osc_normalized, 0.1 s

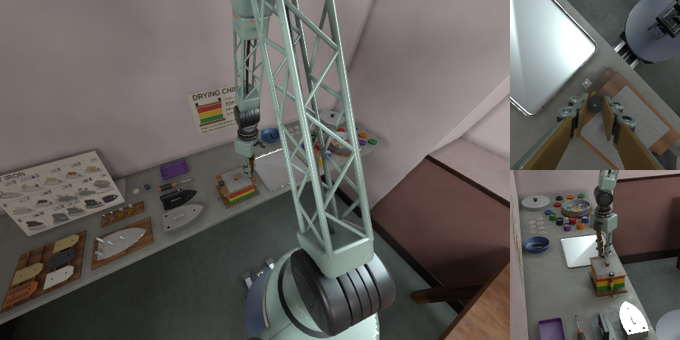R 601 -86 137, -1 -1 -100, -59 81 0, 27. Base. Head -28 49. Camera 49 174 838, 58 -31 -75, -47 -88 0

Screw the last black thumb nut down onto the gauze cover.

[0.000, 0.000, 0.000, 0.000, 0.000, 0.000, 0.54, 0.000, 0.000, 0.000, 0.000, 0.000]
